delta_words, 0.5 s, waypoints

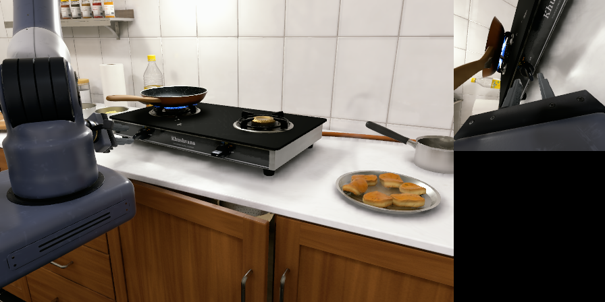R -320 310 1069, 54 30 79, 38 74 -55, 36. Base. Camera 1242, 0 33 95, 100 1 0

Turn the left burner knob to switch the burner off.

R right 22 down 12 away 33 B500500500
